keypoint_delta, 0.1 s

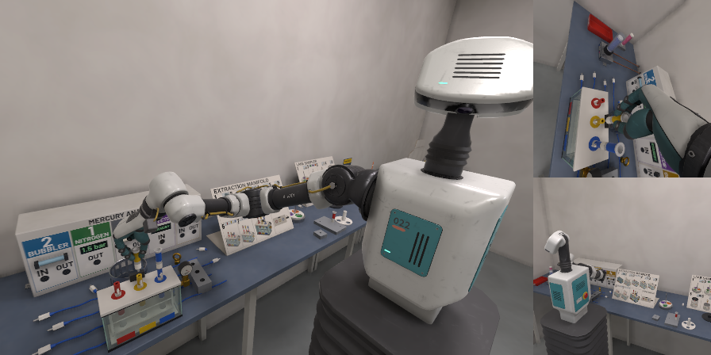R -323 437 559, 0 98 18, -99 3 -13, 7, tips 15 34 125, 24 55 126, 6 58 125, -10 43 56, -22 42 51. Base. Camera 685, 2 33 95, 100 -7 0

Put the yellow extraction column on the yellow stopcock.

R500505500493501498507500499t502512497i499494498m500494498r500499500l501499500 B500500500
